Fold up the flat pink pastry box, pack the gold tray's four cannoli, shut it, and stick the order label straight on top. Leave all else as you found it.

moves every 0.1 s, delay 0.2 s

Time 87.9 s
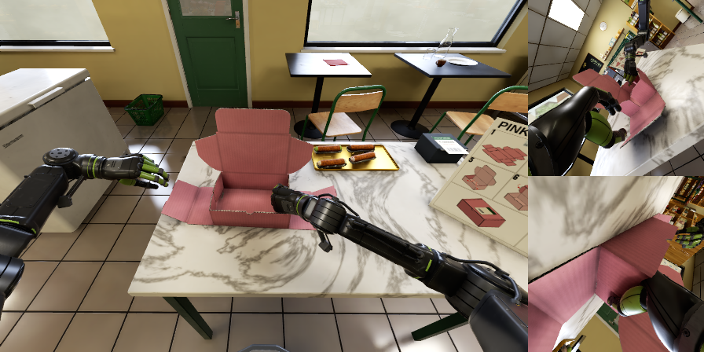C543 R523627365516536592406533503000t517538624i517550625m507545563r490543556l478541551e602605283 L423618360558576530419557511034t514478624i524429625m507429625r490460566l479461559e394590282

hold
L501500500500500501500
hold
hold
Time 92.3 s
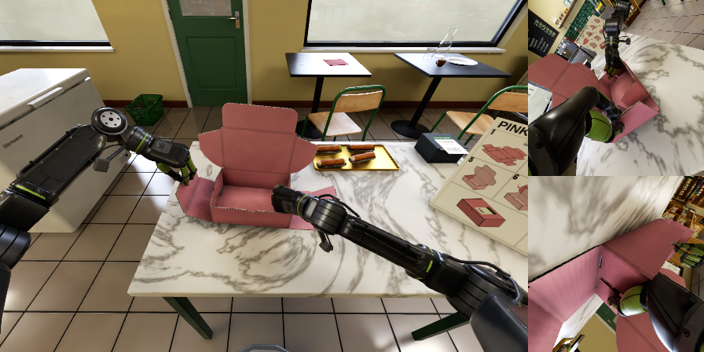C543 R523627365515535592406533503000t517538624i517550625m507545563r490543556l478541551e602605282 L450608359510599514401509506000t515465624i524452625m506452624r490459557l478459552e397577292

L544494497501498510500i496507497r499499499l500500499
L533497498
L505499499499501496500
L480501501499502488500
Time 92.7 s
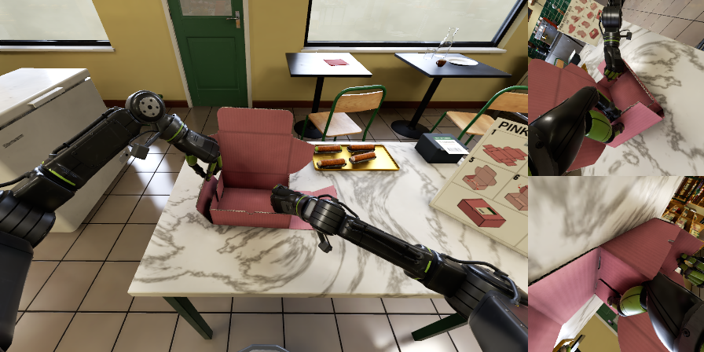C543 R523627364516536592406533504000t517538624i517550625m507545563r490543556l478541551e601606283 L468604358493599515400492503000t514466624i524452625m505451624r490458556l478458551e406574300

L470502502499502485500e479509481
L469503502499502484500e481509481
L470506502500502484500
L471509501502502485500
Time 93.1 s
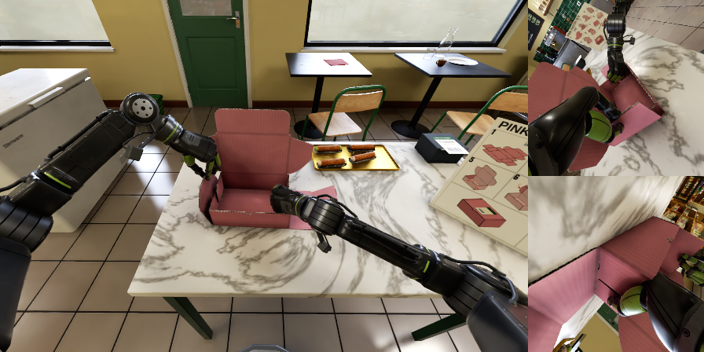C543 R523627365517536592406533504000t517538624i517550625m507545563r490543556l478541551e601605283 L460604359509599514400508505000t514466624i523453625m505452624r489458556l478458551e399577293

L469511501503501485500
L474511501502500487500
L487506501t503485495m500506496r500499500
L497501500
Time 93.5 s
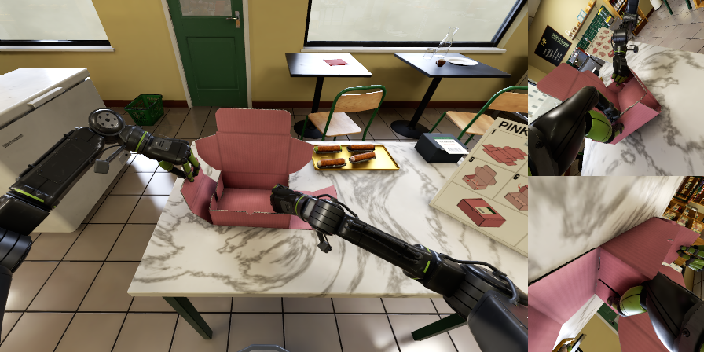C543 R523627364517536592406533504000t517538624i517550625m507545563r490543556l478541551e601606283 L448608359531593517405530508000t514466624i523453625m505452623r489458556l478458551e394583286

hold
hold
hold
L500501500501500499500t501491497i499503499m500503498
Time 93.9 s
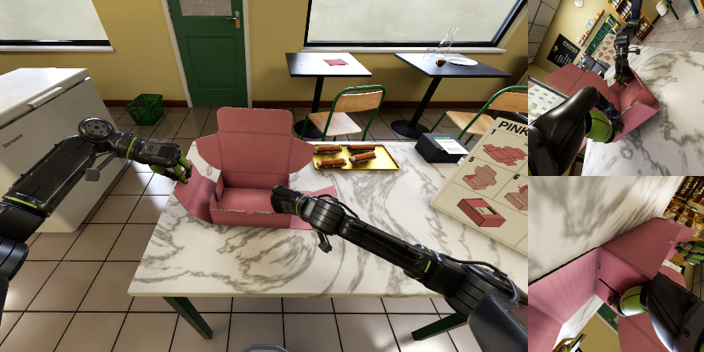C543 R523627364517536592406533504000t517538624i517550625m507545563r490543556l478541551e601606283 L446608359534592517406533508000t515466624i523453625m505453623r490457556l478458551e394583285

L498502500501500498500t500498500i500501500m500501500
L497502500501500498500t500502500i500498500m500498500
L498502500t500504500i500496501m500496500
L498501500501500498500t500507500i500490501m500488501r500501501l500501501
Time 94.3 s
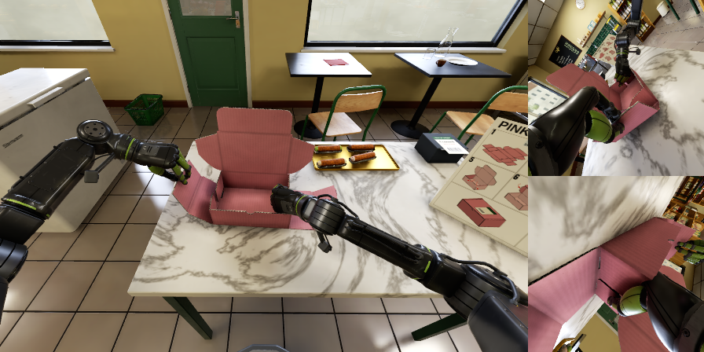C543 R523627365517536592406533504000t517538624i517550625m507545563r490543556l478541551e601606283 L445609359536591518407535508001t515468624i523452625m505452623r490457556l478458551e394584285

L498501500t500518499i501472500m500479501r500500503
L498502500500499498500t500515500m500481502r500501504l500501504
L497501500500499498500t500506500i500486499m501486501r501503505l501501503
L494497500501500498500t500498500i500495500r500502506l501501506
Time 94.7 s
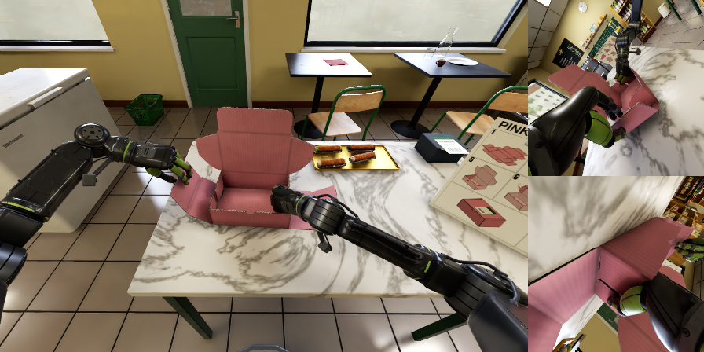C543 R523627364517536592406533504000t517538624i517550625m507545563r490543556l478541551e601605283 L443610359539590519408538508036t515482624i523431625m505433624r490458559l478460552e393585284

L491491500502500497500
L486482501502499495500i501499500r500499503l501500504
L483476501502499494500r500500502
L489483500
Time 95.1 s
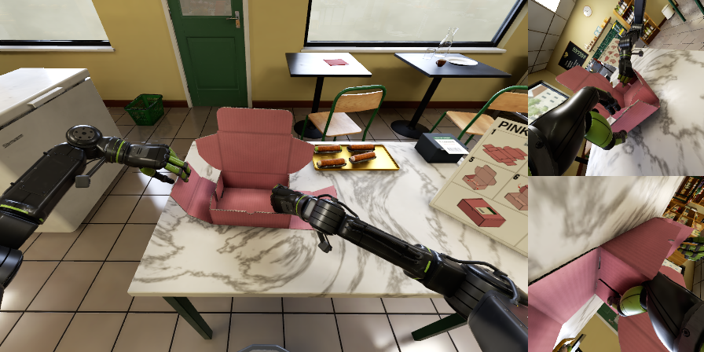C543 R523627364517536592406533504000t517538624i517550625m507545563r490543556l478541551e601606283 L439606359543587522410543508039t515481624i523426625m506427625r490460565l478461558e392584283

L498494500
hold
hold
hold
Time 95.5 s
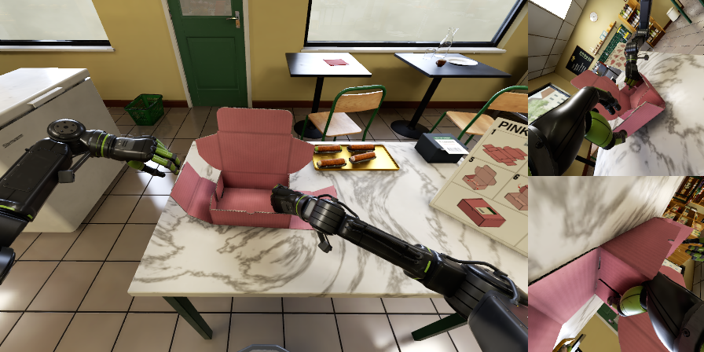C543 R523627365516536592406533504000t517538624i517550625m507545563r490543556l478541551e602605283 L436602360546586523411545508039t515481624i524426625m506426625r490460566l479460559e392583282

hold
L488508502496499494500
L476517504492497487500
L479528503493494486500e505511500
L490536500497493487500
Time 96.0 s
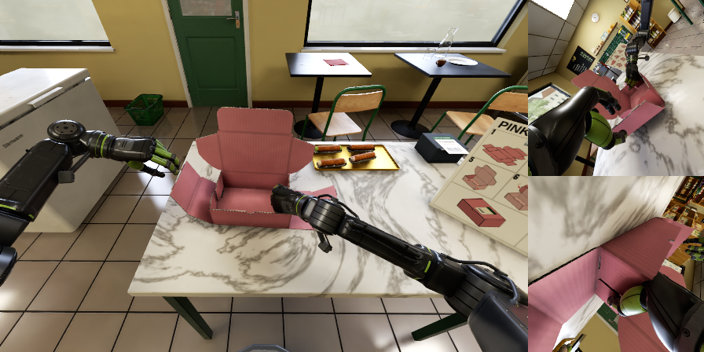C543 R523627365516536592406533504000t517538624i517550625m507545563r490543556l478541551e601606283 L432605360551583520414552505039t515481624i524426625m506426625r490460566l479460559e393585284

L505536497500495489500
L519532497501499491500
L528521499501503494500
L533510500500506496500
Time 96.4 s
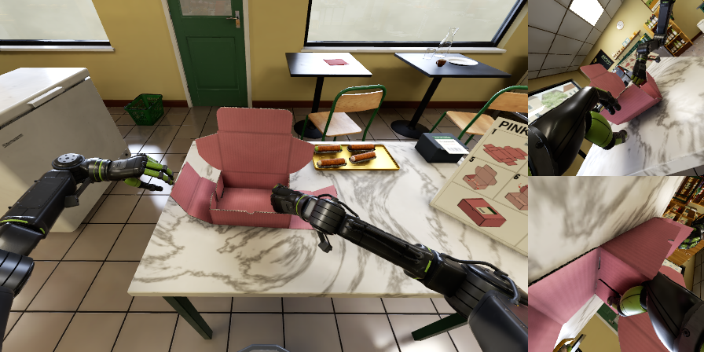C543 R523627365516536592406533504000t517538624i517550625m507545563r490543556l478541551e602605283 L430619360565573522426567497039t515481624i524426625m506426625r490460566l479460559e397593282

L534501500500508497500
L534496501501509498500
L534492501500509498500
L534490501500509498500e515496515
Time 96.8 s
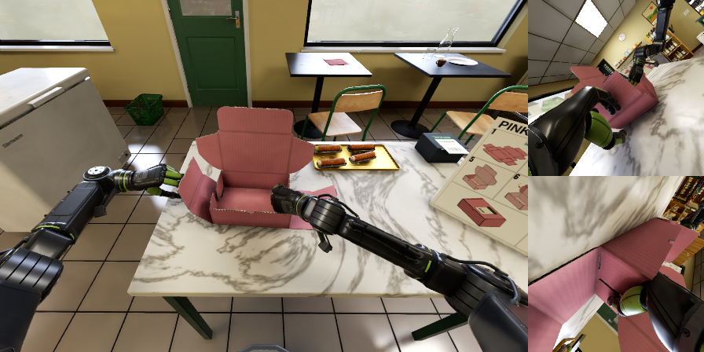C543 R523627365516536592406533504000t517538624i517550625m507545563r490543556l478541551e602605283 L444623360572568516431572504039t515481624i524426625m506427625r490460566l479460559e404597287

L533490500500508499500
L531492500500505500500i500498501
L527495499500502502500
L523497498501501505500
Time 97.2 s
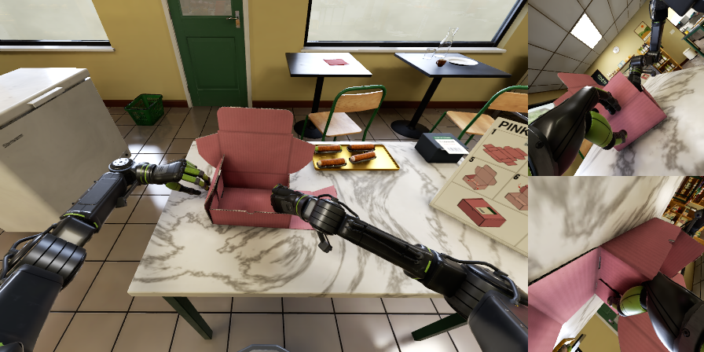C543 R523627364516536592406533504000t517538624i517550625m507545563r490543556l478541551e602605283 L458619360575566507434574513038t515481624i524428625m506427625r490460566l479460559e410596292

R502510499 L521501498501499510500i501489503m500496502
L517502498501498515500i502483504m500495502
L514503498501498517500i503477504
L514506499501498518500i503473505m501495502
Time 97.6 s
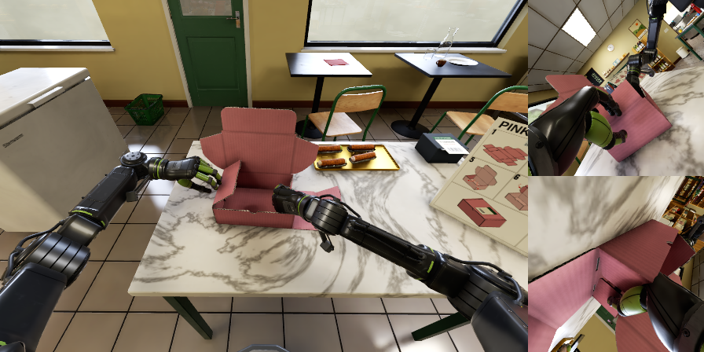C543 R524627365515535592406533503000t517538624i517550625m507545563r490543556l478541551e603605282 L465618360567574507426566513030t515481624i522442622m506429624r490460566l479460559e408595291

L514509499501497519500i503470504e493489501
L514512499501497519500i503467505m501497501e494489502
L514514499501497519500i503464505m500499500
L513517500501497520500i504462504m500502499
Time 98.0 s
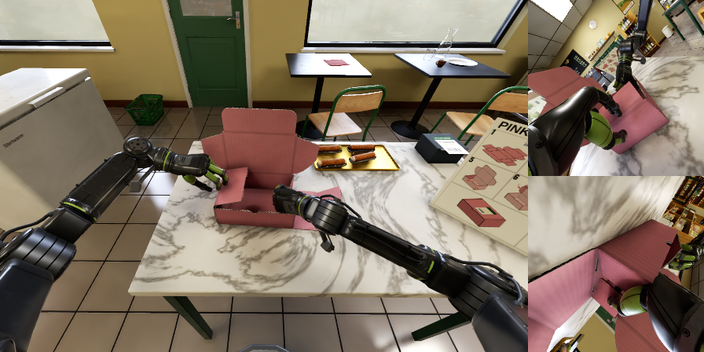C543 R524628365516535593406533504000t517538624i517550625m507545563r490543556l478541551e603605283 L467618361545589511411544511032t515480624i522442621m507424626r490460566l479460559e404589292

L512518500501497519500i504460504
L506513502502496519500i500495500
L501513501501496520500i498516501m499503501
L499515502501496520500i498520500
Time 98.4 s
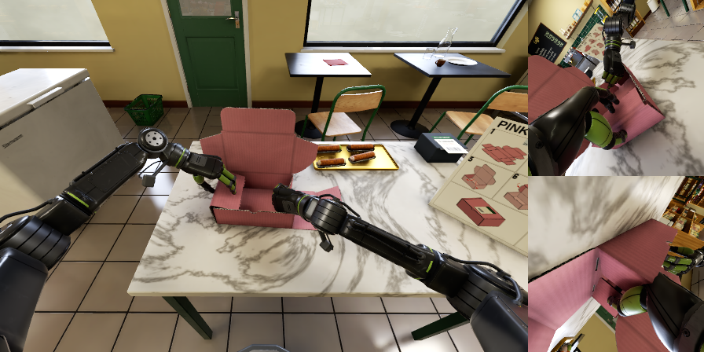C543 R523627365516535592406533504000t517538624i517551625m507545563r490543556l478541551e601605283 L470621360519597513402518508051t515480624i526405625m507424624r490460566l479460559e404584295

L497516502500497514500i499514499m498503503
Lt501495500i499497500m499499503
Lt501488498i499499500m499500502r500500497l500500498
L491517503t502482497i499502500m499503502
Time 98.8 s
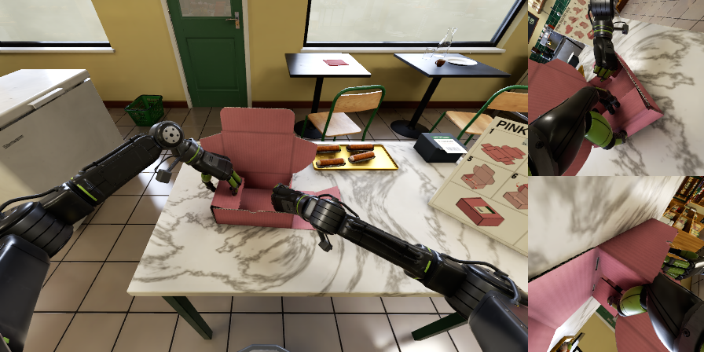C543 R523627366516534592406533504000t517538624i517551625m507545563r490543556l478541551e601606283 L471620360501599515400500505043t514482624i524419625m507428622r490460566l479460559e405581298

L493515503499499503500r500500497l501500497
L494510504499500498500t502484497i499506500m499506502r500500497
L496505505498501492500i500506500m499507502l501499498
L498501505498502488500t502485497i500506500m499509501r500500497l500500498
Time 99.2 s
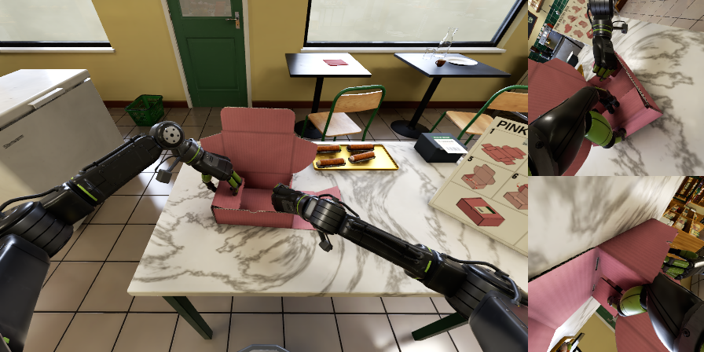C543 R523627366516535592406533504000t517538624i517551625m507545563r490543556l478541551e601605283 L471621360502599515400501506040t515476624i523417626m507425622r490460563l479460557e405582298

L501498504498502487500t501485496i500504499m500510499r500500497l500500498
L501495502499503486500t499491498m500505499l500500498
L501496501499503484500t497494499i500499500m500500501r500499497l500499498
L500496500499502484500t497496499i500497500m500498501l500499498e500509495
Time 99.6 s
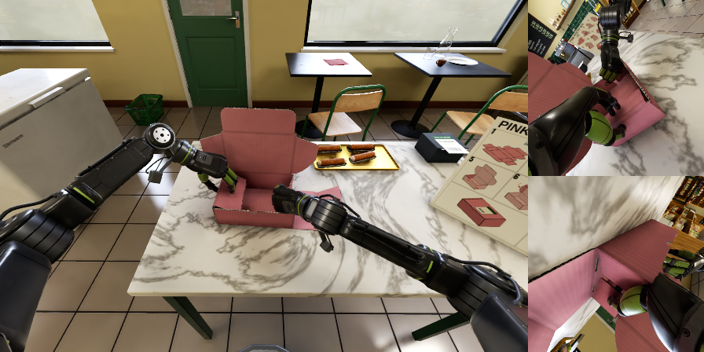C543 R524627365516535592406533504000t517538624i517551625m507545563r490543556l478541551e602605282 L471620361521597512402520509029t518472623i523424625m506432624r490460559l479460554e406586295

L500497500499502484500t497498499i500496500m500497501e501508496
L499497500499502484500t498498499r500499501l500500501
L499498500499502486500i500497501r500499502l500500502
L501500501500501497500t499497500r500500503l500501503
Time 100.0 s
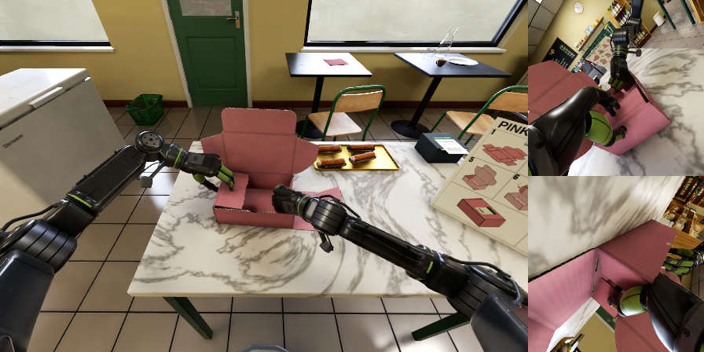C543 R524628365516535592406533504000t517538624i517551625m507545563r490543556l478541551e602605282 L471619361541591510409540512034t517475624i523422625m506430625r490459557l478459552e406589293

L504502501501499508500t499497500r500500504l501501503
L505504501501498514500r500501503l501501503
L505505501501497515500
L505506500502497515500t499496499
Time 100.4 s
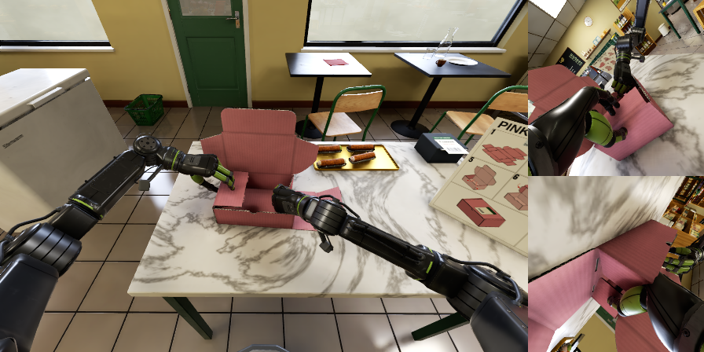C543 R524628365516535592406533504000t517538624i517551625m507545563r490543556l478541551e602605282 L471619361543590510410542512038t517477624i523418626m506429625r490459561l479460555e406589294

L504506500502497515500
L504506501501498516500
L504506501501498516500t501494499i500501499m500501500l500500499
L504507500502497516500t501493499i500502499m500502499r500499498l500499498
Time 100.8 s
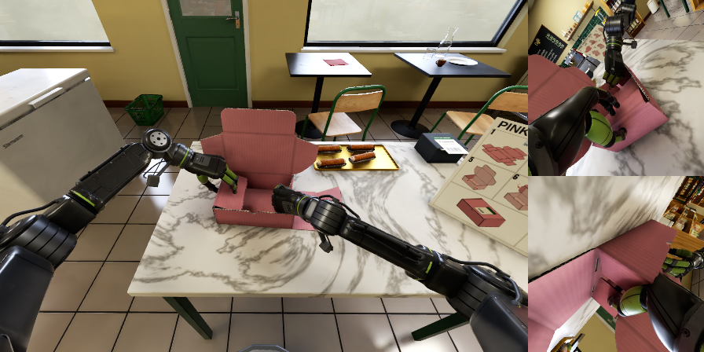C543 R523628365516535592406533504000t517538624i517551625m507545563r490543556l478541551e602605282 L472621361524596512403523510038t515477624i523419626m506429625r490459562l479460557e406586295

L504507500501497515500t501492499
L503504500500499509500t501493499m500502500r500499497l500499498
Lt501494499m500500501
hold
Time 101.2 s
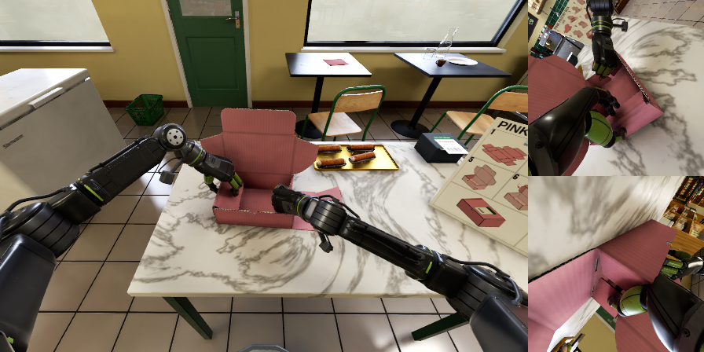C543 R523628365516535592406533504000t517538624i517551625m507545563r490543556l478541551e602605282 L472624361498599514400497506036t516476624i523420625m506431624r490459560l479460555e409581299

Lt501495500i500499501m500499501r499500500
L500502500t501494499r499500502l500501501
L499503500500500501500t502484497i500505500m500505499
L498503500t502480495i500508499m500507498r500500501
L498503500500499502500t502481495m500509497r500500499l501500499
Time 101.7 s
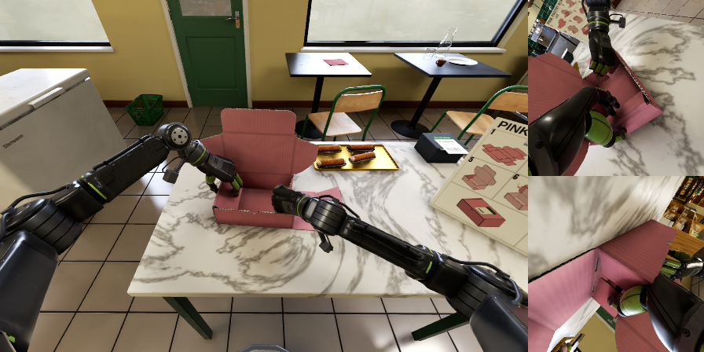C543 R523628365516535592406533504000t517538624i517551625m507545563r490543556l478541551e602605282 L472624361497599514400496507036t516476624i523419626m506430625r490459560l478460554e409581299

L498503500500499502500t502481495i500506499m500509497r500500498l501499499
L499504500500500502500t502481495i500505499m500509497
L499504500500500502500t502481494i500505499m500509497r500499498l500499499
L499504500500500502500t502482494i499504499m499509497e499497501
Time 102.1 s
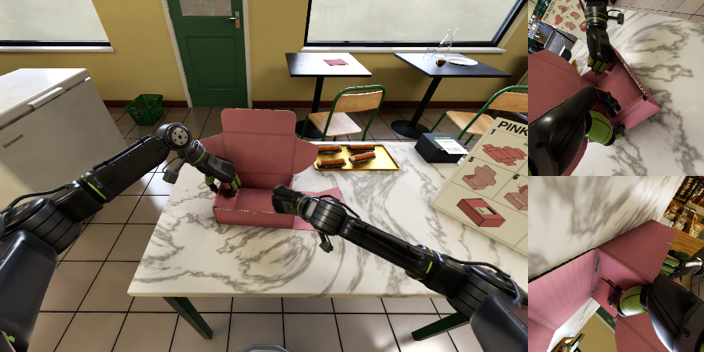C543 R524628365516535592406533504000t517538624i517551625m507545563r490543556l478541551e602605282 L471625362494599514400493506023t516469623i523428625m506434624r490459560l479460554e409581299

L499504500500500502500t502481494i499504500m499510497l500500499
L498504500500500502500t502482494i500504500m499510497
L498505501t502482493i500504499m500510496r500500499l500500499
L499503501500501496500t503481493i500504499m500511496
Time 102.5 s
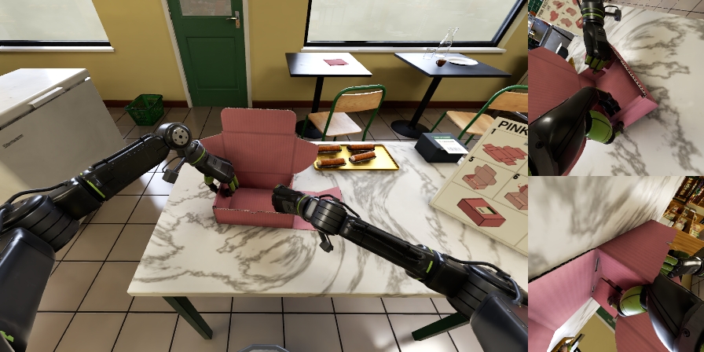C543 R524627365516535592406533504000t517538624i517551625m507545563r490543556l478541551e602605282 L469625362490598515401490506011t516462622i522434624m506438623r490458558l478459553e408579300

L498501500499501490500i500504499m500512495r500499499
L497500500498501488500t502481493m499513495r500499499l500499499
L498499500498502487500t502481492i500504499m499514494
L498498500499502487500t502481492i499505499m499516493r500500499
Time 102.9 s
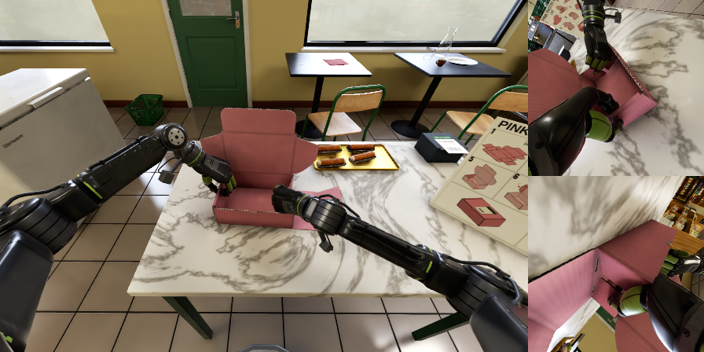C543 R523627365516535592406533504000t517538624i517551625m507545563r490543556l478541551e602605282 L468625362499599514400498507005t517459621i523438623m507440624r490457557l478459552e407582298

L498498500499501487500
L499497500m499516492
L500498500500500497500
Li500505498m498517491
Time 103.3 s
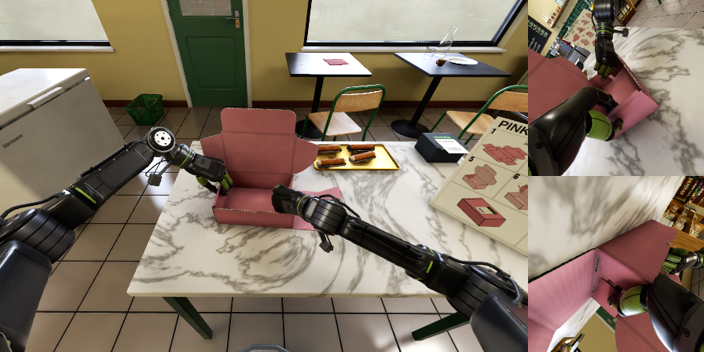C543 R523627365516535592406533504000t517538624i517551625m507545563r490543556l478541551e602605282 L468625362517598512402516510004t517458622i522438623m507440625r490457556l478458551e406585295

hold
L501498500500500499500t502483493
L501499500500500497500t502484494i499504499m498516492
L501501500500500494500
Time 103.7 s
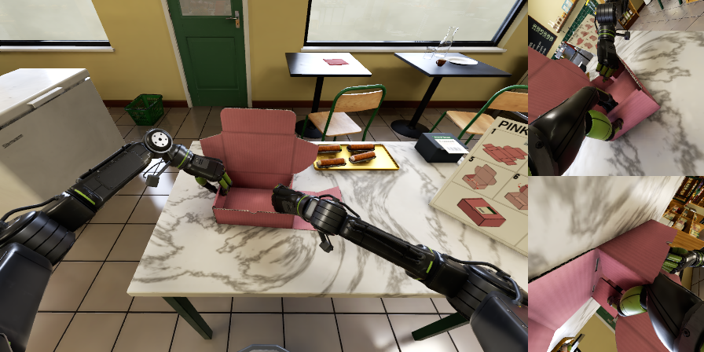C543 R523627365516535592406533504000t517538624i517551625m507545563r490543556l478541551e602605282 L468625362518598512402517510004t517458622i523439623m507440625r490457556l478458551e406585295

L501503500499501493500t502485494i499503499m498514492
L502505500499501493500t501486495
L503507500499500493500
L503509499499500494500t501487495i500503499m499514493
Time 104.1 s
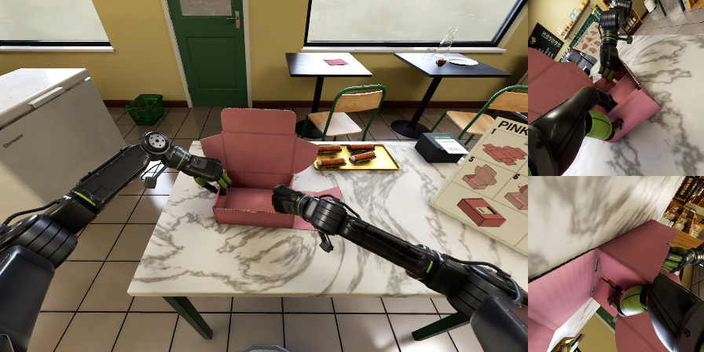C543 R524627365516535592406533504000t517538624i517551625m507545563r490543556l478541551e602605282 L468625362527596511404526511004t517458622i522439623m507440625r490457556l478458551e406587295

L504511499499501495500
L505514500
L505517499499500498500t501484493i500501499m499510495
L506519499
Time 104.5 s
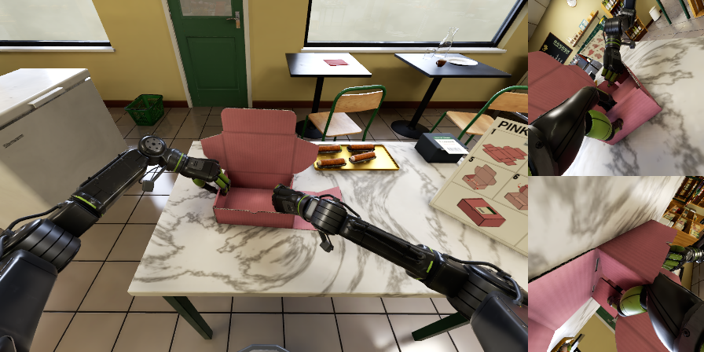C543 R524627365516535592406533504000t517538624i517551625m507545563r490543556l478541551e602605283 L468626363534593511406533512004t517458622i523438623m507440625r490457556l478458551e407589295

L506519499
Lt501487495
hold
hold
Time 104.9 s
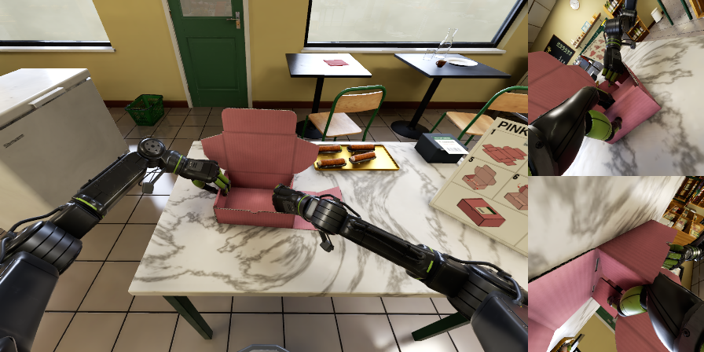C543 R524627365516535592406533504000t517538624i517551625m507545563r490543556l478541551e603605283 L468627363536593512407534512003t516455620i523436623m507438625r490457556l478458551e407590294

L508518499
L509520499499501502500
L509521499
L509520499499500502500
L509517499
hold
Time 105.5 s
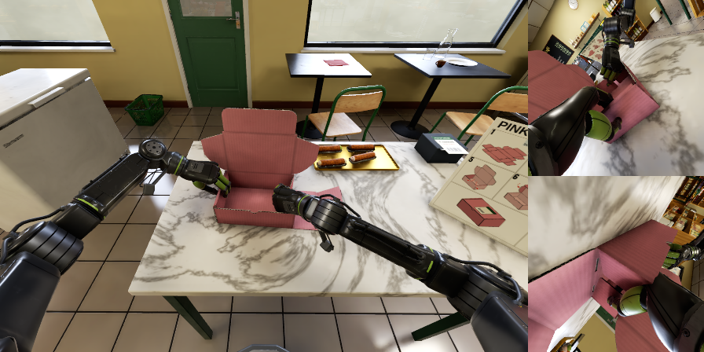C543 R524627365516535592406533504000t517538624i517551625m507545563r490543556l478541551e603605283 L468628363535593512407533512003t516455620i523436623m507438625r490457556l478458551e408591294

hold
hold
L510518499498500505500
L511519499499499509500
L511521499499499511500e502497502
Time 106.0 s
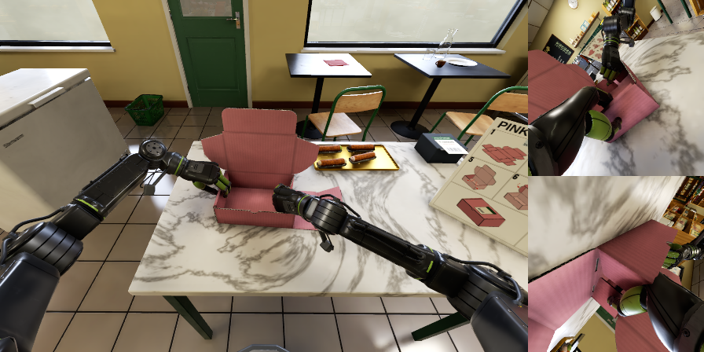C543 R524627366516535592406533504000t517538624i517551625m507545563r490543556l478541551e603605283 L468628363534593512406533512003t516455620i523436623m507438625r490457556l478458551e408590295

L511522499499499510500
L511522499499500507500
hold
hold
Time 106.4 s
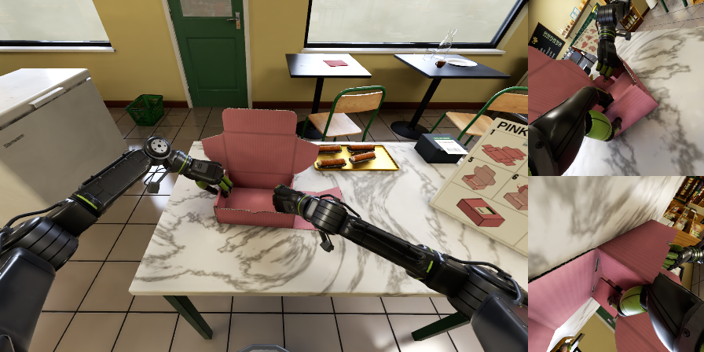C543 R524627366516535592406533504000t517538624i517551625m507545563r490543556l478541551e603605283 L468628364523596515403521510004t516456620i523436623m507438625r490458554l478458551e407588296

L509518498497500506500t501489497i500501500m499510496
L509514498497500510500t500493499i500499501m499508497
L509511499498500511500t500496500i500497501m499507498
L507508499499499511500t500496499i500496501m499505499
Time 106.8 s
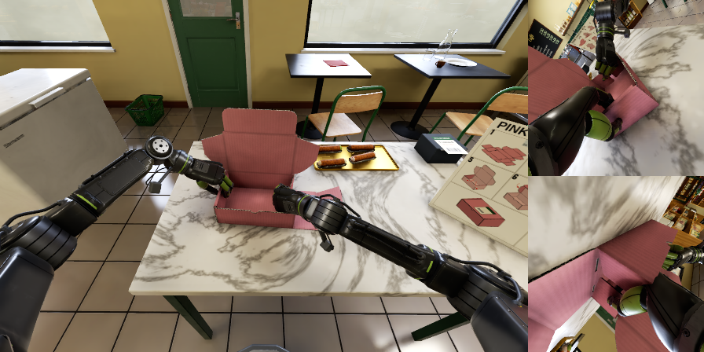C543 R524627366516535592406533504000t517538624i517551625m507545563r490543556l478541551e603605283 L468628363518597515402517509005t516457621i523437623m507439625r490458554l478458551e407586296

L504502499499499510500t500494499m500501500
L503498500499499508500t501494498i500497500
L503498500499500505500t501495499i500498501r500500501
L502499500500500502500m499500500l501501501
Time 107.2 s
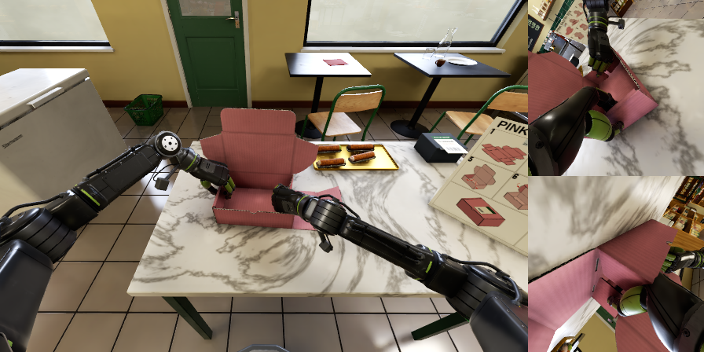C543 R523627365516535592406533504000t517538624i517551625m507545563r490543556l478541551e602605282 L469628362504599514400503508011t515463624i523433624m506442624r490457556l478458551e407583297

Lt500495498r500501502
Lt500495499l501501502
Lt500494498m500501500r500501502
L501499499500499504500t501487496i500504499m500504499
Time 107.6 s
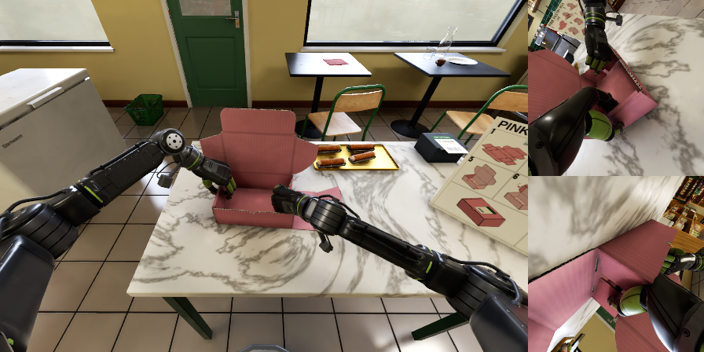C543 R523627365516535592406533504000t517538624i517551625m507545563r490543556l478541551e602605282 L469628362501599514400500508013t515464624i523431625m506441624r490458558l478459552e407583298

L501499499500499507500t502480492i500507498m500507497
L501499500i500507498m500508496r500499499l500499499
Lt502481493i500505499m500509496r500499498l500499498
L501498500501499500500
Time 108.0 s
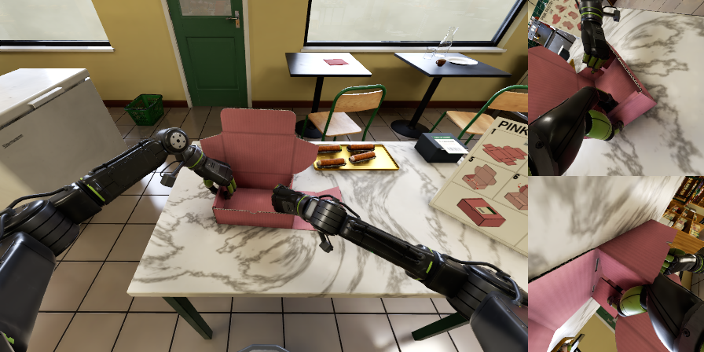C543 R523627365516535592406533504000t517538624i517551625m507545563r490543556l478541551e602605282 L468628362494599514400493507007t515461623i523437624m506442624r490458559l478459553e408581299

Lr499499498
L501499499500500500500m499510496
hold
R501509498502501500500t501522491i504478489
R502507498498501504500t500508497i501492497
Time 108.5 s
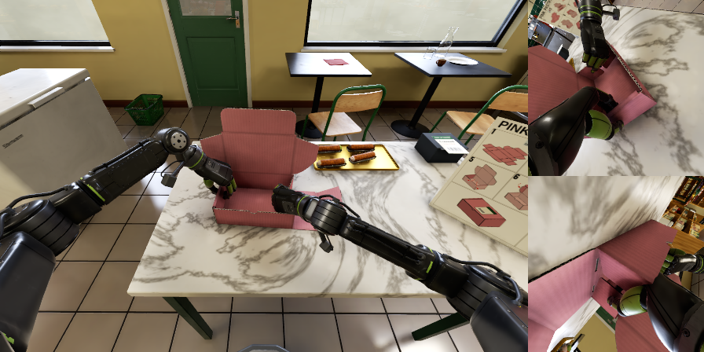C543 R523627365516535592406533504000t517538624i517551625m507545563r490543556l478541551e602605282 L469628362494599514401493507005t515461624i523439623m506441625r490457556l478458551e408581299

R504505499494501509500t500499500i500501500 L501498500500499501500
R506502499492502511500t501497500i500503500
R507500500490502512500t501496500i499505500 L501498500501500501500
R506496500490501512500t500484500i498520499m500500502r500498503l500500503 L500498499
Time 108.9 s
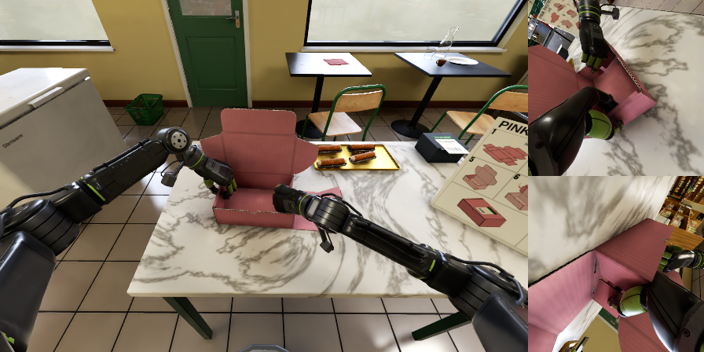C543 R524628364514543589403525503000t516536624i516552626m507545563r490543556l478541551e604604281 L469628362493599514401492507005t515460624i523439624m506441625r490457556l478458551e408581299

R506493500490501512500t499484500i499518500m500499508r500497504l500499503
R505492498490501512500t498490500m500499505r500498506l501498506 L499499499500499500500
R504490498489501510500t499498500i500504500m500497505r500500504l500499503 Lt501482493i499504499m500513494
R504484497488501508500m500500505r500500503l500500503
